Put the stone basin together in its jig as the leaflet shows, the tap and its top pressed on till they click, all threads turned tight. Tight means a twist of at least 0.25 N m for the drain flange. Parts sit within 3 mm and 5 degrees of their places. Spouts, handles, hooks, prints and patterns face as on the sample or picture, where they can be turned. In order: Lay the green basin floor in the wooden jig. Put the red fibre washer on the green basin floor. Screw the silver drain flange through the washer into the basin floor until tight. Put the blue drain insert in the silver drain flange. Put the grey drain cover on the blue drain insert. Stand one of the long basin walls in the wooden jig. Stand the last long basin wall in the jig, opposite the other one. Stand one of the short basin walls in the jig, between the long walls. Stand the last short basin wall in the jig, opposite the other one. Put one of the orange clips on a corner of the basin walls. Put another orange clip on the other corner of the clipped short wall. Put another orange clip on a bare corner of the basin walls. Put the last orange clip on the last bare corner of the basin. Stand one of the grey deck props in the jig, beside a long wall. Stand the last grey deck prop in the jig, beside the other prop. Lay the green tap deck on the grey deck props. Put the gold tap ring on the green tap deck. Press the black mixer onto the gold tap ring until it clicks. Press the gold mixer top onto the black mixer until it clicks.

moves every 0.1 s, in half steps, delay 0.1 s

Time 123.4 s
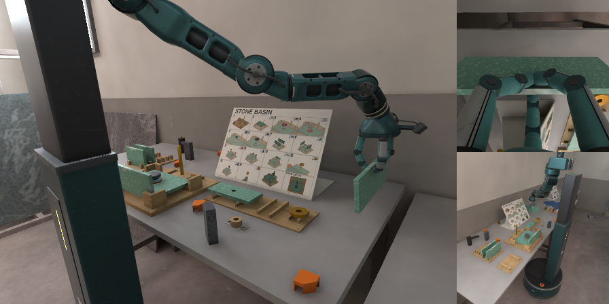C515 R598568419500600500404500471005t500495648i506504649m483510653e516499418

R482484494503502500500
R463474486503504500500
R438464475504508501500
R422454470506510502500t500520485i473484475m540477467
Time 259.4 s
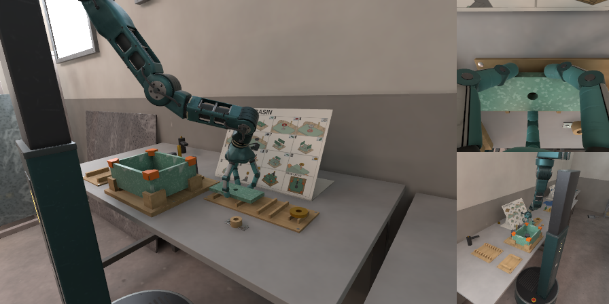C515 R505589455498600499529499404061t500477647i520511650m439535652e452505449

R502500504t500530480i455474454m573458469
R503498502t500518490i465480466m575457472
R503498502t500509497i473487477m576456474
R505498503i473488477
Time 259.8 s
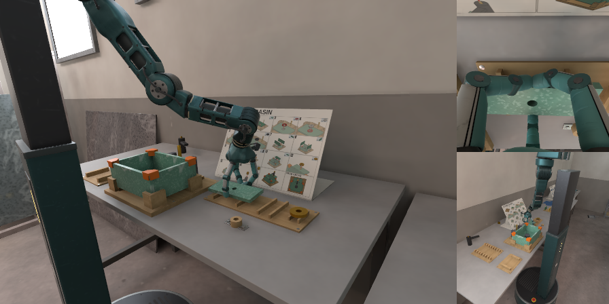C515 R506589456498600499529499404045t500492641i505503643m433539651e453504449

R505500503t499509495i473488476
R505500503t499510494i472489474
R504500505500500497500t499510494i472490474
Rt499510494i471491474m575457474
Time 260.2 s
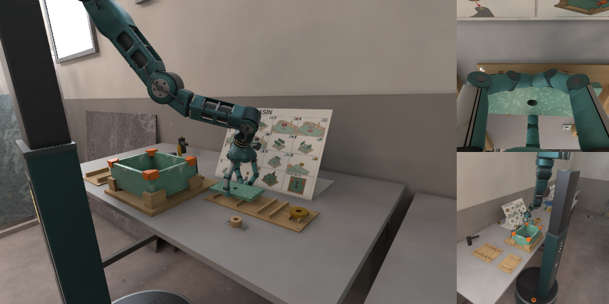C515 R507589456498600499529499404045t500491642i506503644m433539651e454504450

Rt499510494i471491474
R500500500t498509495i471492475m575457475
Rt498509495i471493475
Rt498508495i471493475m574457475
Rt498508496i471494476
Rt498507496i471495476
Rt498507497i471496477m574458476
R497500500t498507497i471496477
Rt498506497i471497478m573458476
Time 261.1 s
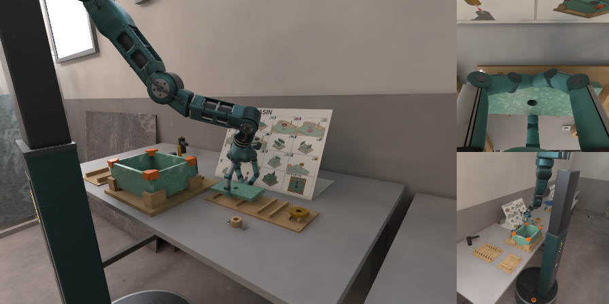C515 R507589457499600499529499404045t500491642i506503644m433539651e453504450

Rt498506497i471497478
Rt498506497i471497478
Rt498506497i471497478
R500492500t498506497i471497478
R500478500t498506497i471497478
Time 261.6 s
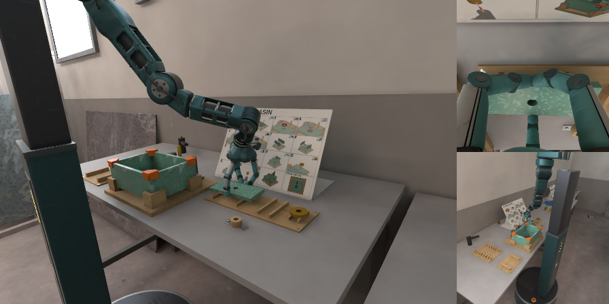C515 R507589457499600499529499404045t500491642i506503644m433539651e453504450

R497462508t498506497i471498479m572458477
R493450524499502502500t498506497i471498479
R483442544t498506497i471498479
R478438558499504504500t498506497i471498479
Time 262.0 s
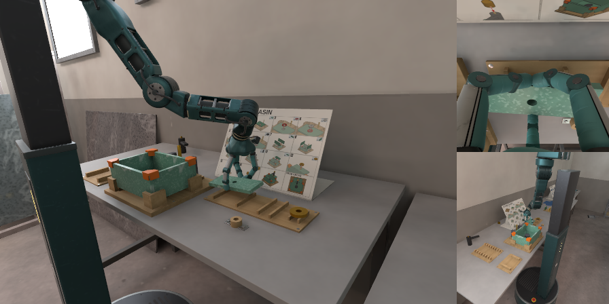C515 R506581460498600498528499404045t500491642i506503644m433538651e447508452

R471438565t498506496i471498479m572459477
R463440565500502503500t498506496i471498479
R455442563500500503500t498506496i471498479
R449446562500500503500t498506497i471498479
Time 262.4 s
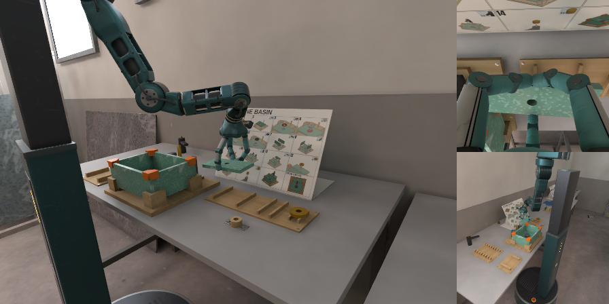C515 R499569473496600499527500404045t500491642i506503644m433538651e438511457

R443450560500498503500t498506497i471498479
R437456558499498504500t498506497i471498479
R433460556499498504500t498506496i472498479
R428466552t498506496i472498479
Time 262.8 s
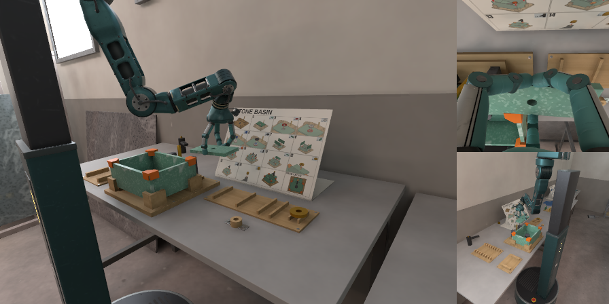C515 R486559486494600498528500404045t500491643i506503644m433538651e429514460

R425472550498498503500t498506497i472498480
R421476549t498505497i472498480
R422482547498496503500t498505497i472498480
R421486545498496503500t498506497i472498480
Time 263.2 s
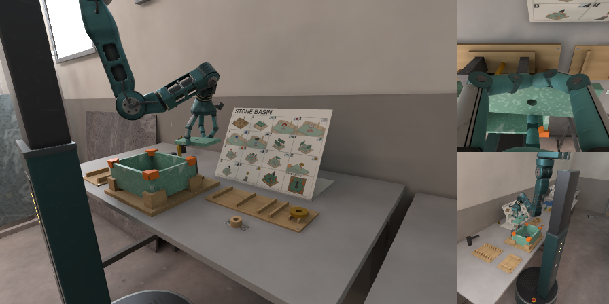C515 R470553496493600497529499404045t500491642i506503644m433538651e419516460

R428492539497496505500t498506497i472498480
R438498535t498506497i472498480
R455508525498498503500t498506496i472498479
R477518511t498506496i472498479
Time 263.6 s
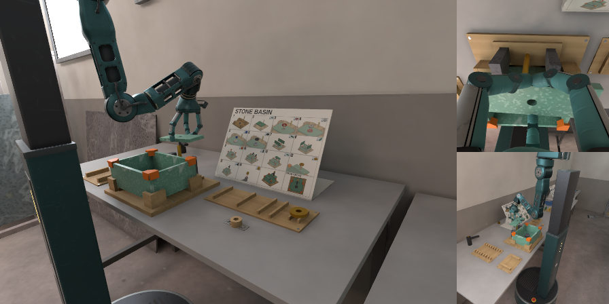C515 R456552504492599494531497405045t500491643i506503644m433538651e412516458

R493518503t498506497i472498480
Rt498506497i472498480
Rt498506497i472498480
Rt498506496i472498479
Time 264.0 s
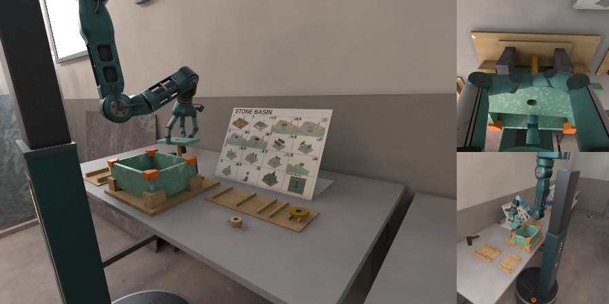C515 R454556505491599494532497405045t500491643i506503644m433538651e411516458

R500498500t498506496i472498479
R500498500500500503500t498506496i472498480
R503498500504498505500t498506497i472498480
R504498501504496508500t498506497i472498480
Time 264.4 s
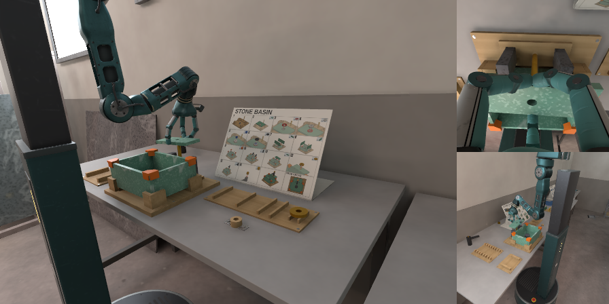C515 R454556505490599495532498405045t500491642i506503644m433538651e412516458

R503498500506496509500t498506497i472498480
R503502500t498506496i472498479
R500508500t498506496i472498480
R500514500t498506496i472498480
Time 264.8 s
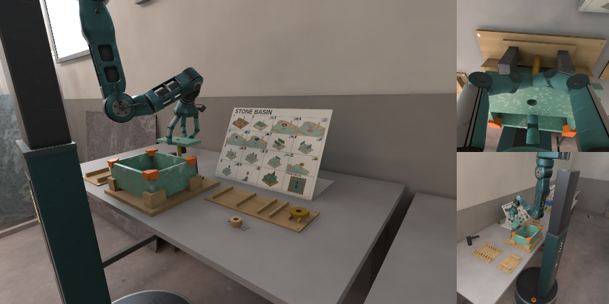C515 R455556505486599498534503406045t500491643i506503644m433538651e413516459

R498514499t498506497i472498480
R498512499t498506497i472498480
R500512500t498506497i472498480
R500514500t498506496i472498480
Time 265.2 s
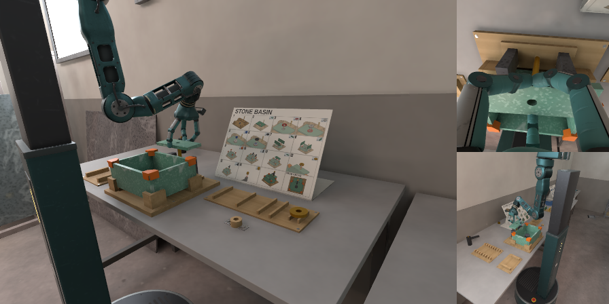C515 R455559505486599498534503406045t500491643i506503644m433538651e412516458

R500518500500498503500t498506496i472498480
R500520500t498506496i472498480
R502520501t498506497i472498480
R502516501t498506497i472498480
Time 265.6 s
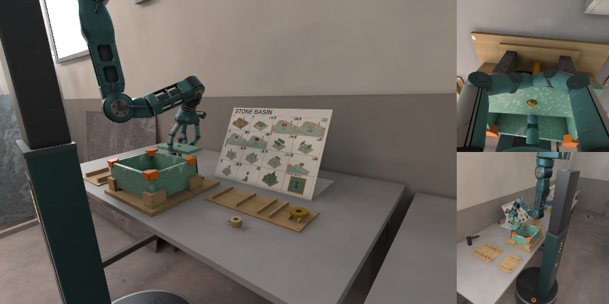C515 R455564505485599498535504406045t500491642i506503644m433538651e412516458

R500512500t498506497i472498480
R500506500500502500500t498506496i472498480
R501502498500506500500t498506496i472498479
R501504498496506499500t498506496i472498479
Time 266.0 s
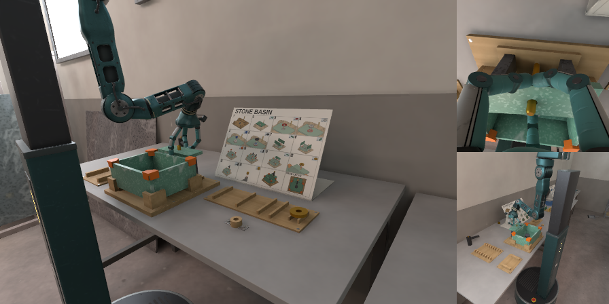C515 R455566505485599498534503406045t500491642i506503644m433538651e412516458

R500506500491502499500t498506497i472498480
R499506502490500500500t498506497i472498480
R497506500492500501500t498506497i472498480
R498504499495500504500t498506497i471498479
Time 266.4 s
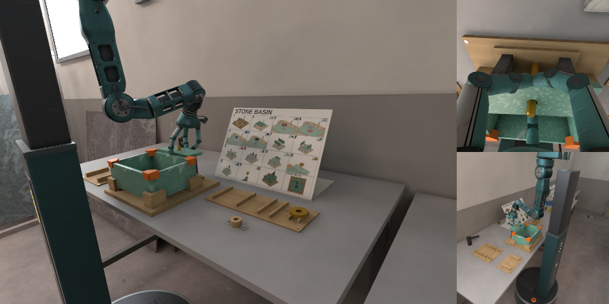C515 R455567505484598492532498405045t500491642i506503644m433538651e414516459

R498502499t498506497i471498479
Rt498506497i471498479
Rt498506497i471498479
Rt498506497i471498479
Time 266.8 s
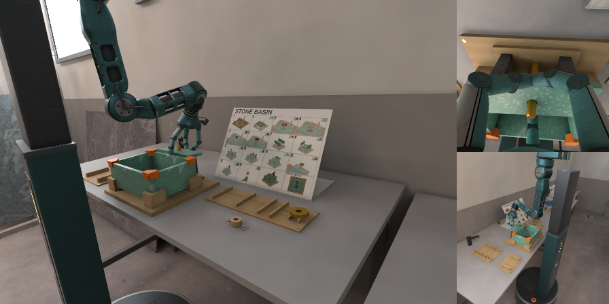C515 R455568505482598491532497405045t500491642i506503644m433538651e414516460

R497502498t499503498i484497490m540477499
Rt500499500i499500500m500500501
Ri501500500m499500500
R497500498t500498500i501501500m499501500
Rt500498500
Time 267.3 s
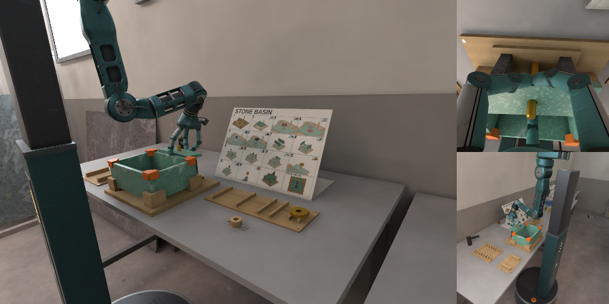C515 R455568505483598491532497405049t500490643i507504645m431540650e414516459

Rt500497500i501501499m498501500
Rt500480506i516509504m495503501
Rt500458509i533519506m493504502
Rt500455508i549528504
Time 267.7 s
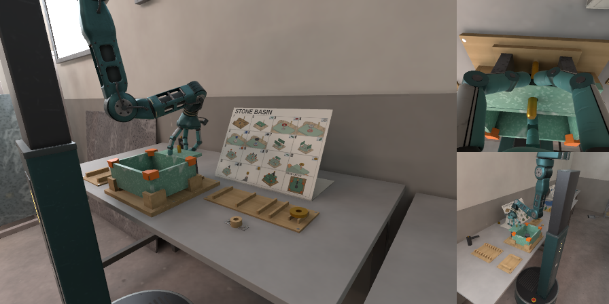C515 R454568505483598491532497405066t500479646i515509647m427542650e414516459

Rt500467504i536521503m500500502
R500500500t500485501i518511501m503498501
R497498498
R495496494m502499500
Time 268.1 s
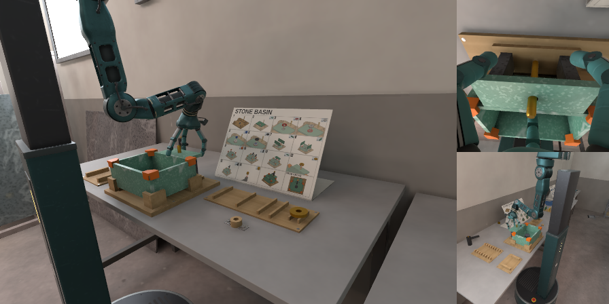C515 R454568505483598491532497405125t500438653i555532652m425543652e414516459

R493496490
R493496490
R491496491
R491498491
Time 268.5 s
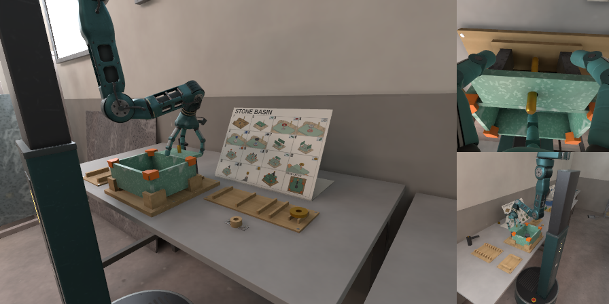C515 R453567503483598491532497405123t500438653i554531653m427542652e412516458

R491498491
R495498494
R498498496
hold
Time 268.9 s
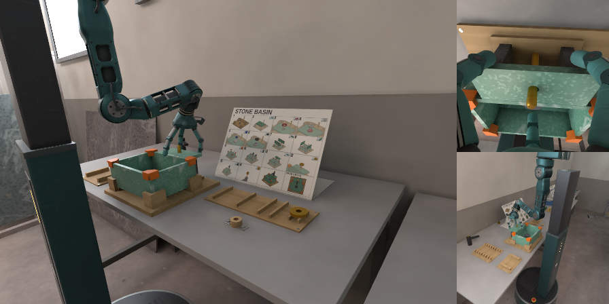C515 R451566501483598491532497405123t500438653i554531653m427542652e410516457

Rm501499500
Rm502499500
Rm503498500
Rm504498500
Rm504498500
Rm504498500
Rm504498500
Rm504498500
R500492500t500499500i496498500
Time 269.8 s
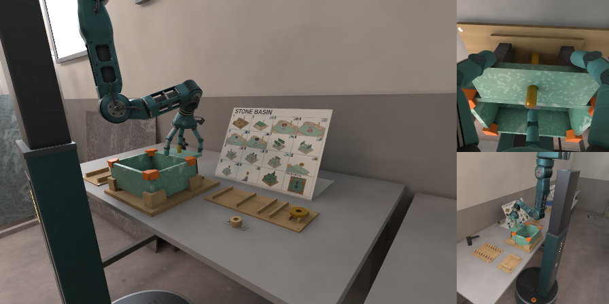C515 R451566501483598491532497405117t500438653i554531653m435538653e410516457

R500472500t500505500i491495500m506496500
R509462491500506497500t500507500i490494500m510494500
R526464474498518496500t500507500i490494500m510494500
R548476450496534495500t500505500i490494500m510494500
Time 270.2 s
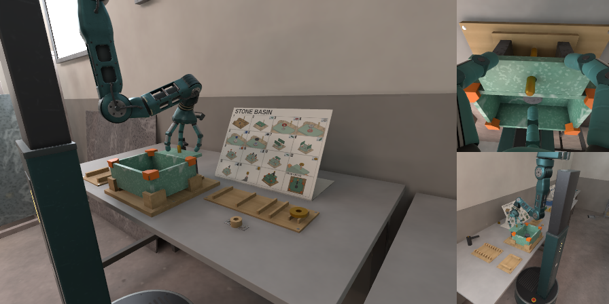C515 R453561500484598491529496404101t500443653i546527653m443533653e410516457

R568490428493548493500t500504500i490494500m510494500
R583500414493558490500t500504500i491495500m510494500
R592504406493564490500t500506500i496497500m510494500
R594506403493566490500t500508500i497498500m510494500
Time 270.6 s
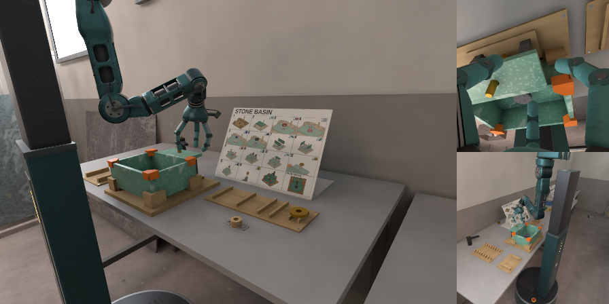C515 R470559482486599494487492401078t500449653i535520653m456525653e412516457

R597506399493568490500t500512500m510494500
R598508401493566490500t500504499i493496498m505497499
R598508401494566491500t500520495i475485490m525486492
R597508402494564491500t500503500i501500500m503498500
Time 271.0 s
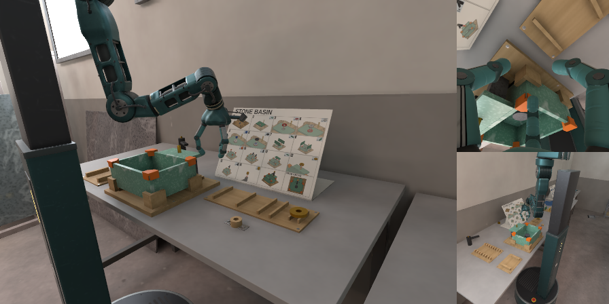C515 R490561462489599496442490419055t500460652i527515650m468519651e422516456

R595508401495564489500t500514497i489494496m515491495
R597510399495564489500t500494502i514508504m491505503
R597512402496564492500
R597512402496562492500i511506503
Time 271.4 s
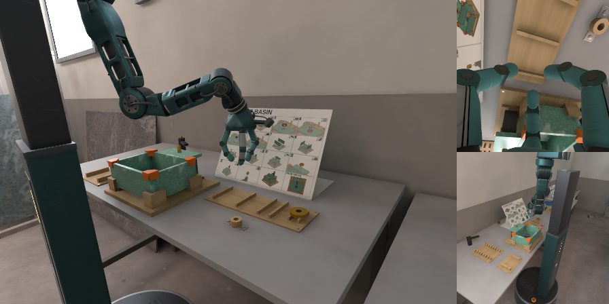C515 R510563441493600497411492454051t500464652i528516651m471517651e435512450

R597512402499562492500
R596512404499560492500
R590512412499556492500
R579510421499550492500
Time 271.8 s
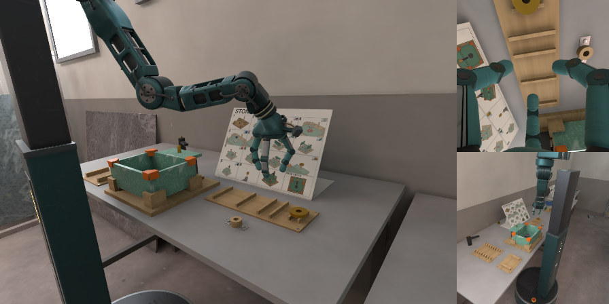C515 R529565421496600500400496496060t500462652i533519652m467519652e451504442

R565510436499540494500
R550508450499530494500
R537504465498522496500
R522502479500514497500
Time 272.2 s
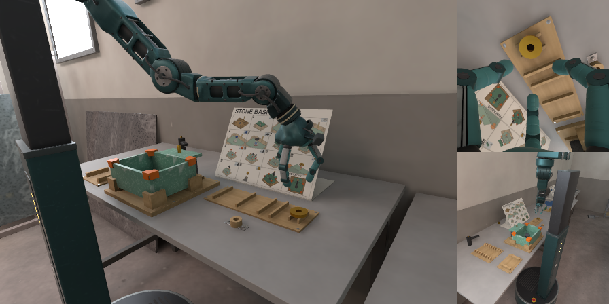C515 R540567410499600500402499519060t500462652i533519652m467519652e463494436

hold
R503500500498502499500
hold
hold
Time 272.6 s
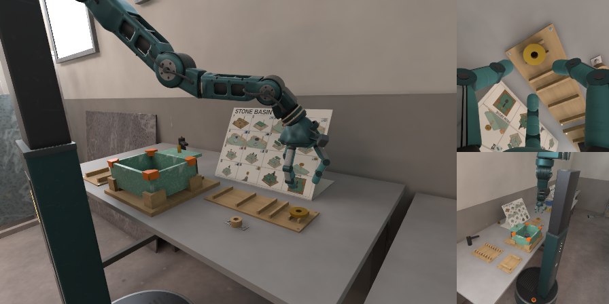C515 R542567408500600500403500522060t500462652i533519652m467519652e465493435

R500504500
R500516500e501514498
R500532500e501532498
R499548502e501542498
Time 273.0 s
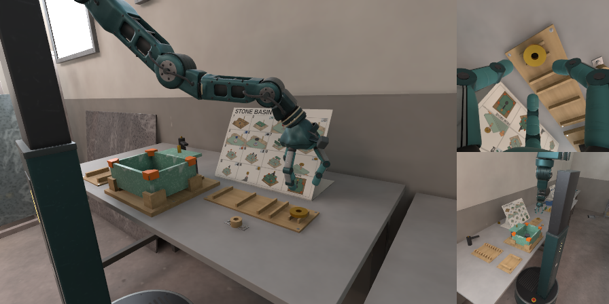C515 R542571408500600500403500522060t500462652i533519652m467519652e465495435

R500554500e504538498
R500548500e504538498
R500540500e501540498
R500536500e500542500
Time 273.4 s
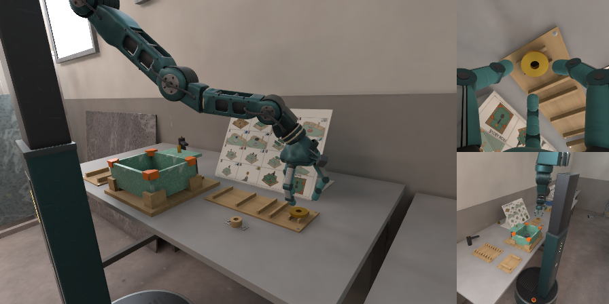C515 R542581409500600500403500522060t500462652i533519652m467519652e466504435

R500528500e497546500
Re496532502
R500502500
hold
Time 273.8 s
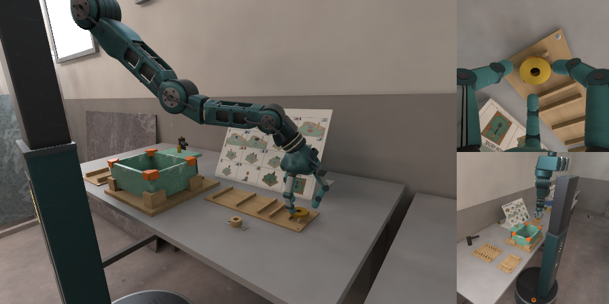C515 R542584408500600500403500522060t500462652i533519652m467519652e465510435

hold
hold
R497512498
R495522497
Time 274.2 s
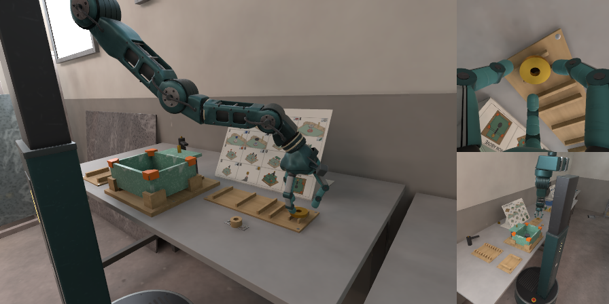C515 R542585408500600500403500522060t500462652i533519652m467519652e465510435

R495526497
R500522497
hold
R500504500
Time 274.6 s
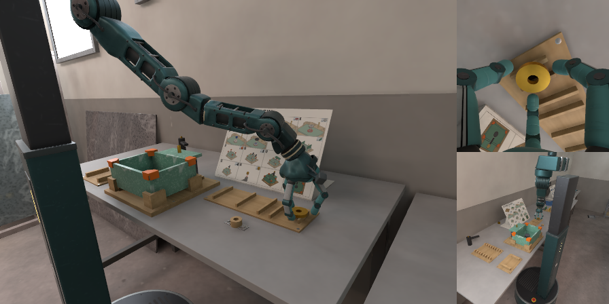C515 R541589408500600500403500522060t500462652i533519652m467519652e467508434

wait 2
Rt500502500i498499500m502499500
Rt500508500i493496500m507496500
Rt500511500i490494500m510494500
Rt500511500i490494500m510494500
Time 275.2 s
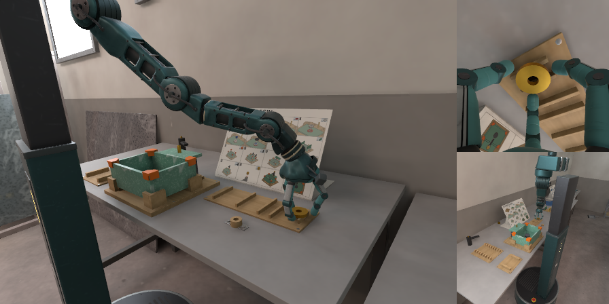C515 R541590408500600500403500522055t500464652i531518652m469518652e467508434

Rt500501500i498499500m502499500
Rt500502498i495497497m505497497
Rt500507497i490494495m510494495
Rt500510496i487493494m513493494
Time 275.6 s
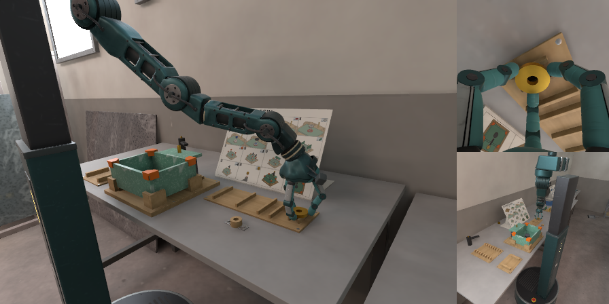C515 R541590408500600500403500522043t500470652i526515652m475515652e467508434

hold
Ri489494496
hold
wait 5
R498480503
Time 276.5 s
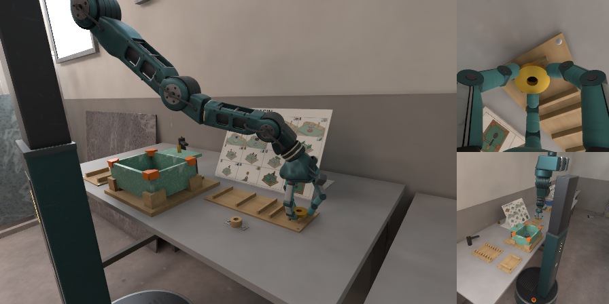C515 R541590408500600500403500522041t500471651i525514651m475514652e467508434

R494462508503496500500
R476460530501486498500
R454466553500472500500
R431468579499460502500
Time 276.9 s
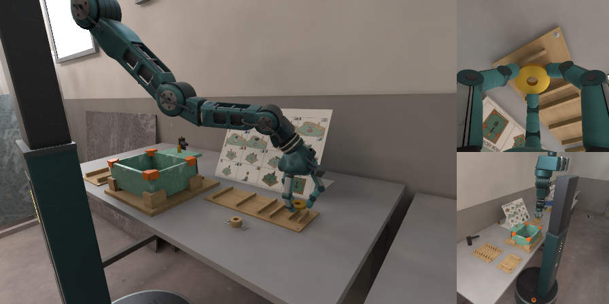C515 R538583412501600500401501516041t500471651i525514651m475514652e457517439

R421466593500452500500
R412466602502448501500
R412466602502446501500
R411466601502444501500
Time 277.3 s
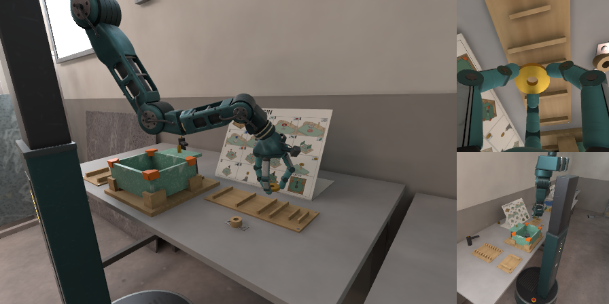C515 R524577428501600500401501486041t500471651i525514651m475514652e443526446

R408468601500444503500
R406468600500444503500
R405466599502444501500
R403466598502444501500
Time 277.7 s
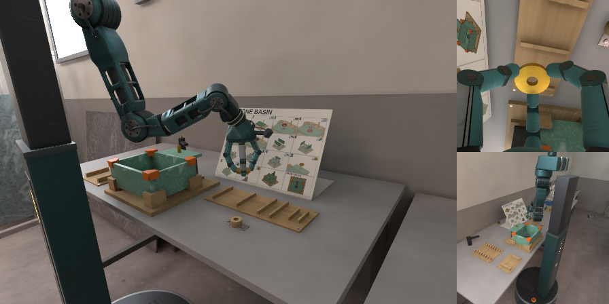C515 R502569452501600500417500445041t500471651i525514651m475514652e424532454

R403466595502444501500
R401466594500444503500
R399466593502444504500
R398464592503444502500
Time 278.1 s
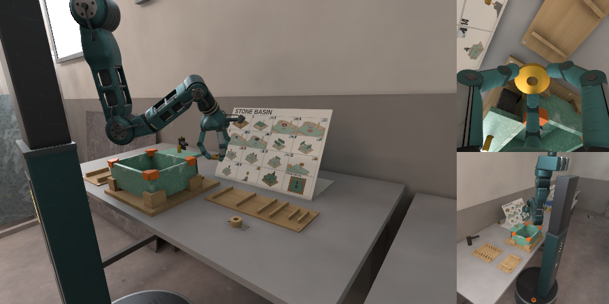C515 R482562471501600499445500416041t500471651i525514651m475514652e411534457

R400464588502444501500
R405466582502446501500
R413470573502452501500
R426476563502460501500
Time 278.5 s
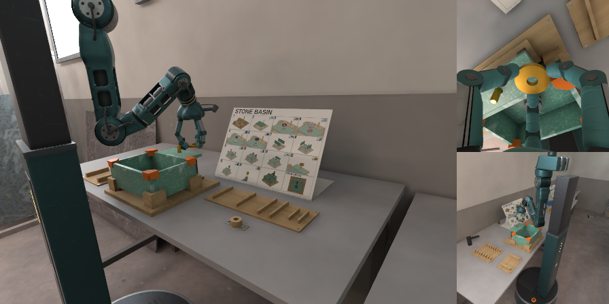C515 R463555487501600500477500403041t500471651i525514651m475514652e405534456

R438484552500466503500
R459502537502476504500
R477516523503486502500
R490516510i489493496m511492495
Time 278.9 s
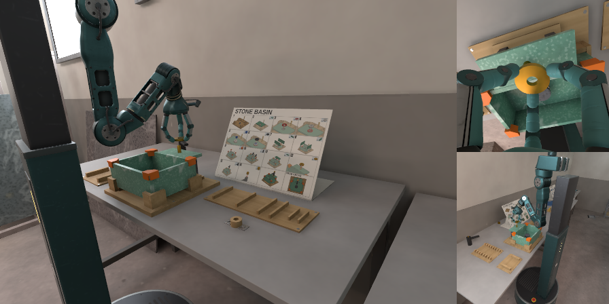C515 R450552497501600500501500400041t500471651i525514651m475514652e404533453

Ri489493496m511492495
Ri489493496m511492495
Ri489493496m511492495
Ri489493496m511492495
R500502500i489493496m511492496
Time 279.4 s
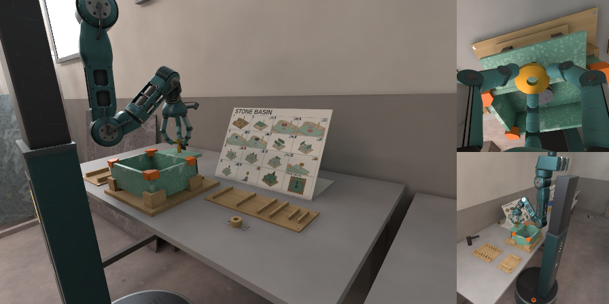C515 R449554499500600501504501400041t500471651i525514652m475514652e402533452

R500506497498500499500i489493496m511492496
R500510497m511492495
R500512500i489493496m511492495
R500516500i489493496m511492495
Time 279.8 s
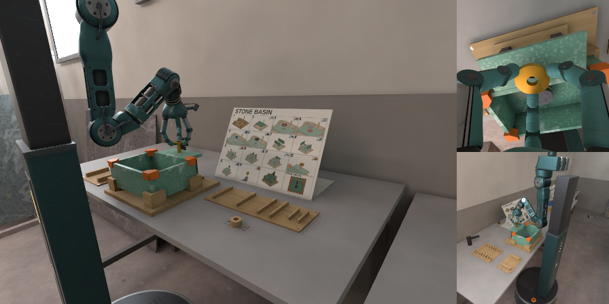C515 R449556498501600500504500400041t500471651i525514652m475514652e401533452

R500518500m511492495
R500524500m511492495
R500526500m511492495
R500526500m511492495
